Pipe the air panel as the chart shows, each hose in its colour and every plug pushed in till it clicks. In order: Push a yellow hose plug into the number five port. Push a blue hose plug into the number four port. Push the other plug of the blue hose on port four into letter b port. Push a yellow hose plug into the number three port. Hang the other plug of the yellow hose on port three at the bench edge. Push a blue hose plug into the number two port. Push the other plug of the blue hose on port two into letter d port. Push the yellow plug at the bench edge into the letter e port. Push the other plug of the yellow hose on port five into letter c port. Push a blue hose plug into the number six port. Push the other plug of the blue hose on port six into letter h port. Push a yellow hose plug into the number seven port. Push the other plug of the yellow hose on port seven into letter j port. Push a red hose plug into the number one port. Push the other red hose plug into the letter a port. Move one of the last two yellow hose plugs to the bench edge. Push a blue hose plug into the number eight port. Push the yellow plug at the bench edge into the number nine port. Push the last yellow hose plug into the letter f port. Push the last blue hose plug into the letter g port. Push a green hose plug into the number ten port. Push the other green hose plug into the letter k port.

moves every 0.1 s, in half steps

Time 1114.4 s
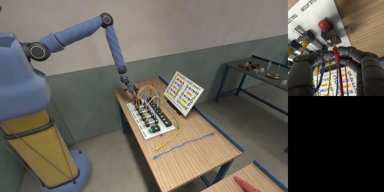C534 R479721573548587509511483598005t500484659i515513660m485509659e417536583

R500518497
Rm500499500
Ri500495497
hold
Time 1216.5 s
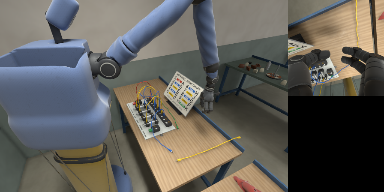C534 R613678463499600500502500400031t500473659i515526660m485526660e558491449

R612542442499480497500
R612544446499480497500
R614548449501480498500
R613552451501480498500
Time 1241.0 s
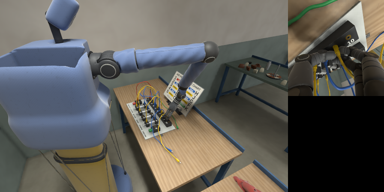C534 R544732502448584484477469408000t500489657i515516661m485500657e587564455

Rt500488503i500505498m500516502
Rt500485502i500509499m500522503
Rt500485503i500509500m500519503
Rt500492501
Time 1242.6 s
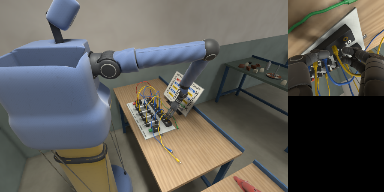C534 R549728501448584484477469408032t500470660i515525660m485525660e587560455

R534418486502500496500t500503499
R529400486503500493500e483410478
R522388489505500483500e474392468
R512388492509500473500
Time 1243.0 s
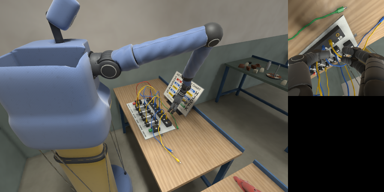C534 R555708499456589487475474407030t500473659i515525660m485525660e583539450

R503388493511500463500
R498390495512500460500
R494392498512500460500
R493392497511500461500
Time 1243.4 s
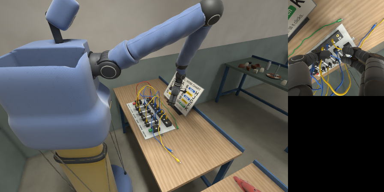C534 R555686498483598495469490405030t500473659i515525660m485525660e572512440

R492400499512498466500
R492412499509498473500
R493430497504500484500
R496448498
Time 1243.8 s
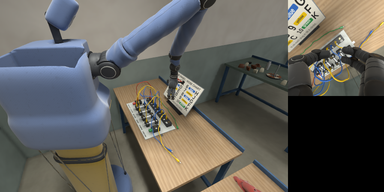C534 R554669498500600500469500405030t500473659i515525660m485525660e560495433

R498468499501500498500
hold
hold
R496498498
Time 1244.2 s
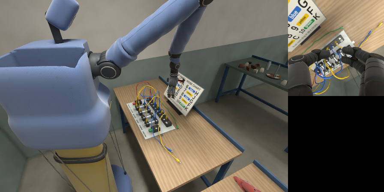C534 R555666498501600500469500405030t500473659i515525660m485525660e558492432

hold
hold
hold
R496496498
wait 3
B500502500
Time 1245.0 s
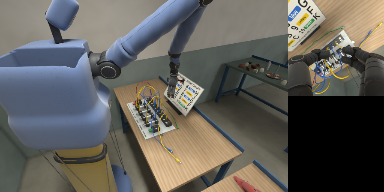C534 R554666498501600500469500405030t500473659i515525660m485525660e558492432

B498508500
B495517500
B492527501
B490536501
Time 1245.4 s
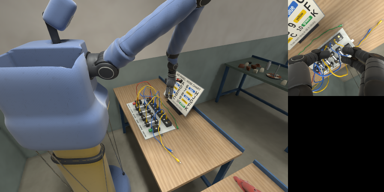C534 R548667497500600500469500405030t500473659i515525660m485525660e551492430

B488544501
B486552501
B485558501
B483563501
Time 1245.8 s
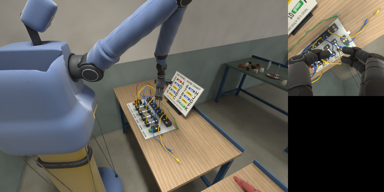C534 R527666491501600500469500405030t500473659i515525660m485525660e531492424

B482567501
B481569502
B481570502
B481570501
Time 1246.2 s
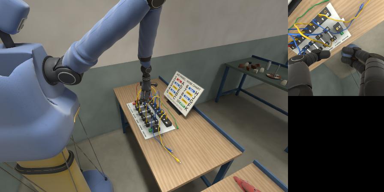C534 R502666484501600500470500405030t500473659i515525660m485525660e503492416

B482568501
B483565501
B484560501
B485554501
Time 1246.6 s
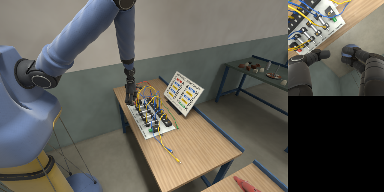C534 R475666476501600500470500405030t500473659i515525660m485525660e477492408

B487547501
B489540501
B492531501
B494522501
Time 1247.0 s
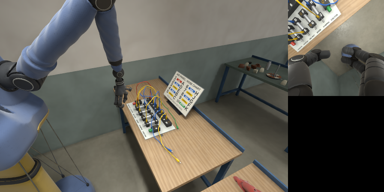C534 R455666470501600500470500405030t500473659i515525660m485525660e460493403

B497512500
hold
hold
hold
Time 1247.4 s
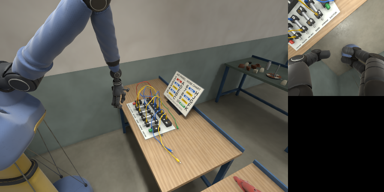C534 R453666469501600500470500405030t500473659i515525660m485525660e457493402

hold
hold
hold
hold
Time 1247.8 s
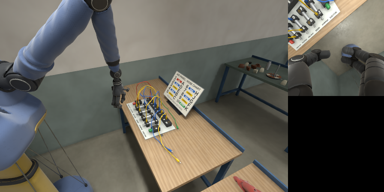C534 R452666469501600500470500405030t500473659i515525660m485525660e457492402

hold
hold
R511500483
R525500467500502500500
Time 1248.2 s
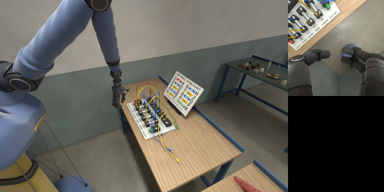C534 R453666468501600500470500405030t500473659i515525660m485525660e457492402

R543502449500504500500
R560506436500506500500
R577514422500508500500
R593518413501512498500
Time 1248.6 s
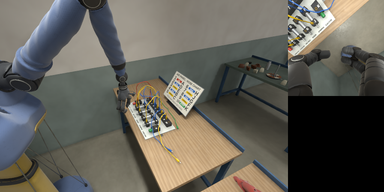C534 R465668456500600500466500406030t500473659i515525660m485525660e454490395

R600522412501514498500
R601524415500516500500
R602528419500516500500
R603532422498516499500
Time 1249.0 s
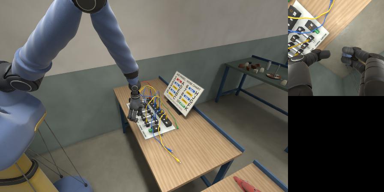C534 R487674438500600501456500410030t500473659i515525660m485525660e455493388

R603536426499518497500
R606538430499518497500
R606544434499518497500
R607548437499518497500
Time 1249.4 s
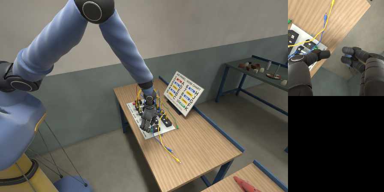C534 R510683423499600500445500416030t500473659i515525660m485525660e461502387

R605554442501518498500e549580501
R602560448501518498500e550588504
R600570453499518497500e555600514
R598578463499516497500e555608523
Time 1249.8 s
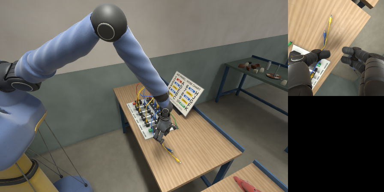C534 R529694413499600501436500423030t500473659i515525660m485525660e470517388

R588590476499514497500e557618530
R575600488499512497500e554624538
R550598506500510496500e546616541
R525586517500508496500e533596540
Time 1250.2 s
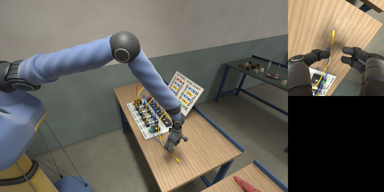C534 R547714408498600500429499430030t500473659i515525660m485525660e479539393

R505564519e523572533
R495542517e517556527
R493518512e512538518
hold
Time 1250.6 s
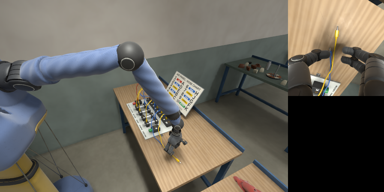C534 R549727411500600500427500431030t500473659i515525660m485525660e482548397

R497498501
hold
hold
hold
R497498501
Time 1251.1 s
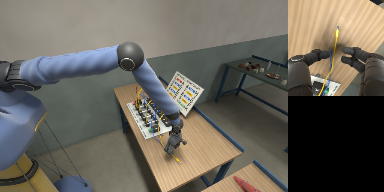C534 R549727412500600500427500431030t500473659i515525660m485525660e482548397

R497498503
hold
hold
hold
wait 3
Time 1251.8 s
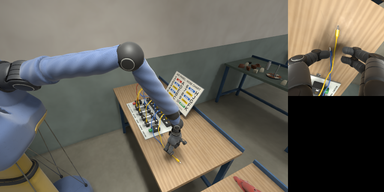C534 R549727412500600500427500431030t500473659i515525660m485525660e482548397

R507508490
R516522478500502500500
R521538470500506500500
R525548467498508499500
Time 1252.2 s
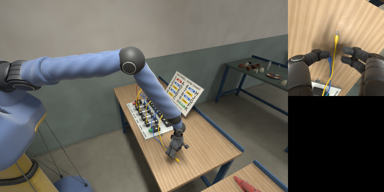C534 R553733407500600500425500433030t500473659i515525660m485525660e483553399

R520558474498508499500
R514560482501508498500
R507548490501506498500
R502532496
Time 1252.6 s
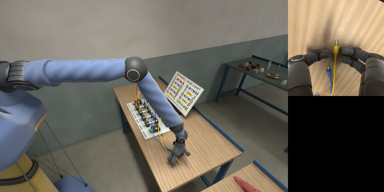C534 R556744404499600500422500437030t500473659i515525660m485525660e486566405

R496516498
R496508500e505534530
R496504500
hold
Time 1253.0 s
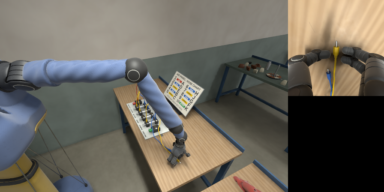C534 R556747404500600500422500437029t500473658i515525660m485525660e486568408

hold
Rt500504500i500495500m500495500
hold
hold
R494500500t500503501i500496501m500496501
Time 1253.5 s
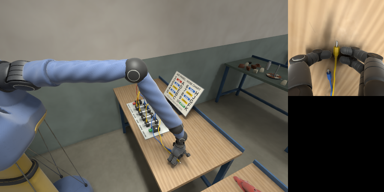C534 R556747404500600500422500437022t500477658i515521659m485521659e486568408

Ri500496501m500496501
Rt500503501i500496501m500496501
Rt500503500i500495500m500495500
Rt500504500i500495500m500495500
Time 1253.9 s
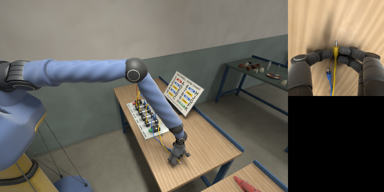C534 R556747404500600500422500437014t500480658i515516660m485516660e486568408

Rt500504500i500495500m500495500
Rt500499500i500500501m500496500
Ri500501500m500495500
Rm500495500
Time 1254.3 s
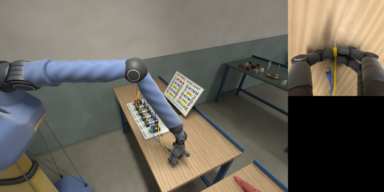C534 R556747404500600500422500437010t500480658i515514660m485512660e486568408

Rm500495500
Rm500495501
Rt500503500i500499500m500499500
Rt500505499i500497499m500499499
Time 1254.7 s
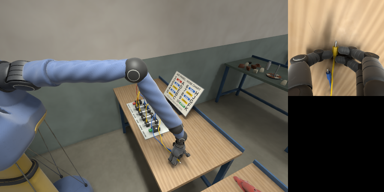C534 R556747404500600500422500437010t500480658i515515660m485509660e486568408

R497502501m500498499
Rt500505499i500496499m500497499
hold
Rt500506498i500495498m500496498
hold
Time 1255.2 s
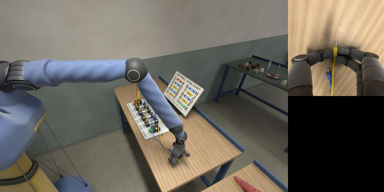C534 R556747404500600500422500437008t500482658i515514660m485510660e486568408

hold
Rt500507497i500494498m500495498
hold
Rm500494497
Rt500508496i500493497
R496498500e503522523
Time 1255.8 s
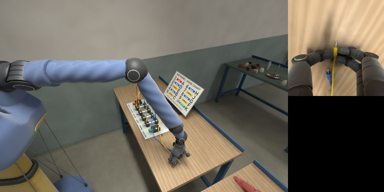C534 R556747404500600500422500437007t500482658i515514660m485509659e486568408

R496494500t500509496i500492497m500493497e501514524
R496486500
R496478500
R496476498t500505498i500495498m500495498
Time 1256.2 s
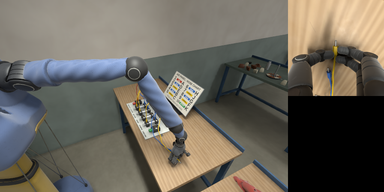C534 R556745404500600500422500437005t500484658i515512660m485510660e486566409

hold
hold
hold
R497480501500502500500t500506498i500495498m500493497
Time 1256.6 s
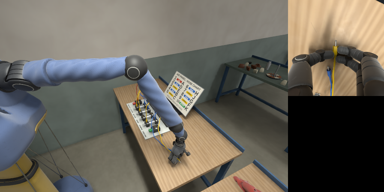C534 R556744404500600500422500437005t500483658i515512660m485510661e486565409

R493458501500506500500
R482436501500516500500t500507497i500494497m500492496
R464428504500526500500
R438436508500538500500t500508496i500493497m500491495
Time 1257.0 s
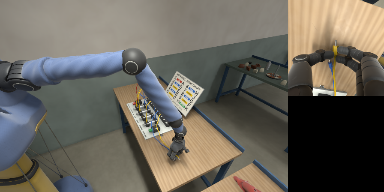C534 R552733405500600500416500445005t500484659i515512660m485509661e484553403

R414452514500548500500
R401476519499556502500t500509495i500492496e486466457
R396494519499560502500e491488459
R399510523499560502500
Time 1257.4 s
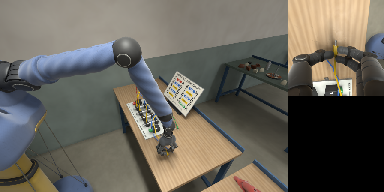C534 R533727408501600500402500481004t500484659i515512660m485509661e480542392

R401516523500562500500
R402522526500562500500
R403524529500562500500
R405528529499562502500e505532487
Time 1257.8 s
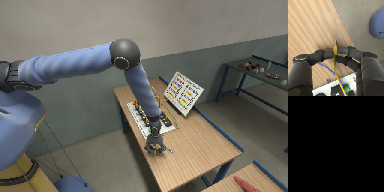C534 R514732413501600500403501525004t500484659i515512660m485509661e479542387

R403532529501560503500e508538492
R403538524500556500500e510542498
R403542518500552500500
R412540508500542500500
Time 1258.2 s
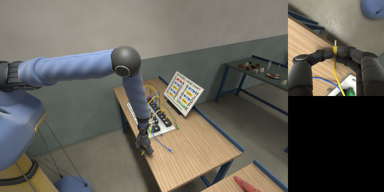C534 R494740418500600500422500562004t500484659i515512660m485509661e480549384

R426536495500530500500
R448528485500516500500
R464520483
R481510488500502500500
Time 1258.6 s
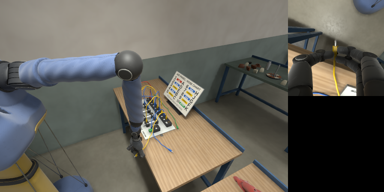C534 R482747416500600500431501573004t500484659i515512660m485509661e482554387

hold
hold
R498496499
Rm500491495
Rt500505496i500497497m500497496
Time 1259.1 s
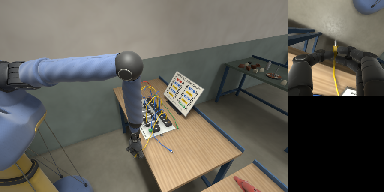C534 R481747415500600500432500573004t500484659i515512660m485509661e482554388

Rt500496499i500507499m500508498
Rt500490501i500513500m500516499
Rt500488503i500513501m500516500
Rt500492501m500510501
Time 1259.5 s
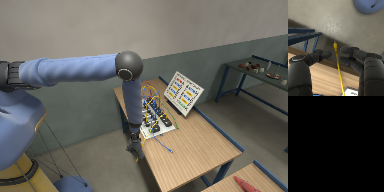C534 R481747415500600500432500573025t500475659i515523660m485522660e482554388

Rt500497499i500503500m500504500
Rt500500499
hold
hold
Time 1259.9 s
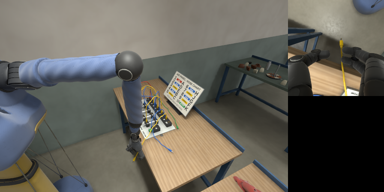C534 R481747415500600500432500573031t500473659i515526660m485526660e482554388

hold
hold
hold
hold
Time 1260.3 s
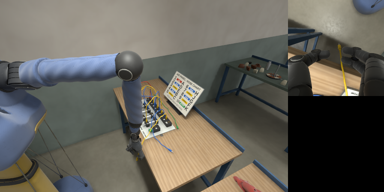C534 R481747415500600500432500573031t500473659i515526660m485526660e482554388

hold
hold
R498496499
R497486501
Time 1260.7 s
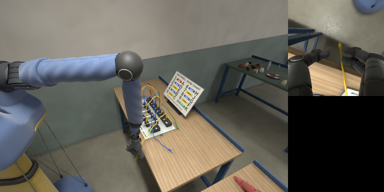C534 R481747415500600500432500573031t500473659i515526660m485526660e482554388

R496474505
R493462517e493484482
R490458528e493486482
R493466543
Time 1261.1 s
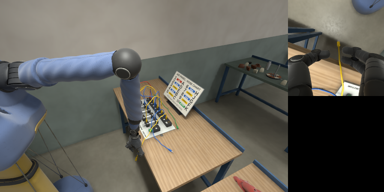C534 R481741418500600500432500573031t500473659i515526660m485526660e480550383

R495478548
R499490543
R500494530
R499496517
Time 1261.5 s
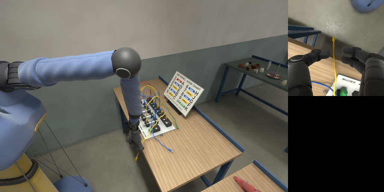C534 R481738427500600500432500573031t500473659i515526660m485526660e480550385

hold
hold
hold
hold
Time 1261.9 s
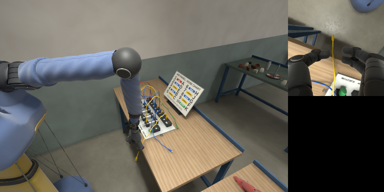C534 R480738427500600500432500573031t500473659i515526660m485526660e480550385

hold
hold
R488502488499502502500
R475510476497504503500
R466526466491510505500
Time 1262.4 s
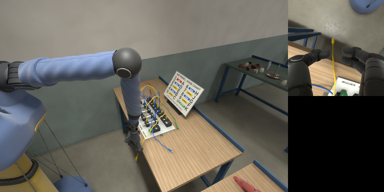C534 R478739425499600499433500574031t500473659i515526660m485526660e480550385

R466542466486516507500
R474558474481520509500e522562557
R485566483479522509500
R500572494479522509500
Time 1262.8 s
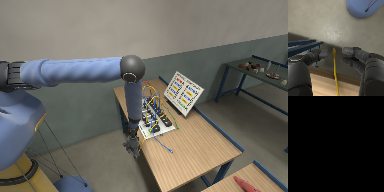C534 R473753419491599486445507583031t500473659i515526660m485526660e484561395

R509570499482518507500
R515556506488512503500
R517536507493506501500
R509516504
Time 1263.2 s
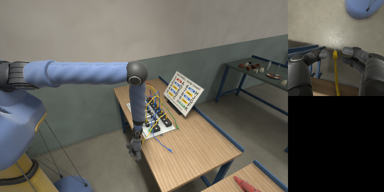C534 R476764420486597479451512586031t500473659i515526660m485526660e486572409

hold
hold
hold
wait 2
R500498500
